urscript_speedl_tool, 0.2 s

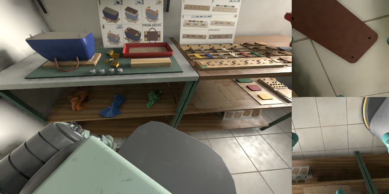R 455 288 9, 0 100 0, -86 0 50, 142, tips 0 -82 147, 71 41 147, -71 41 147. L -277 947 240, 0 100 0, 32 0 -95, 142, tips 0 87 144, 76 -44 143, -76 -43 144. Base. Camera 1059, 0 72 69, 100 0 0

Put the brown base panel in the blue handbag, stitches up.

speedl(in_tool([0.000, 0.000, 0.000, 0.00, 0.00, 0.00]), a=5) # right
rq_move(0) # right
set_thumb([0.000, 0.000, 0.000]) # right
set_index([0.000, 0.000, 0.000]) # right
set_middle([0.000, 0.000, 0.000]) # right
speedl(in_tool([0.103, -0.020, 0.064, 0.00, 0.00, 0.09]), a=5) # left
rq_move(0) # left
set_thumb([0.000, 0.000, 0.000]) # left
set_index([0.000, 0.000, 0.000]) # left
set_middle([0.000, 0.000, 0.000]) # left
set_base([0.000, 0.000, 0.00])
